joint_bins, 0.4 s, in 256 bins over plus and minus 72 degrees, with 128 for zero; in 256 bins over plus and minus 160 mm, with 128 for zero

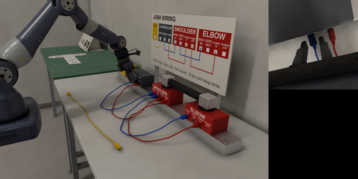R joints -16 54 65 -9 42 22, 672 158 70, 34 0 -94, 0 -100 0, 29. Torso joints 529. Base. Camera 171 -921 467, 40 84 -36, 90 -43 0

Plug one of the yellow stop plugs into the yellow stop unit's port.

126 109 154 138 119 100 68 128 128 128 128
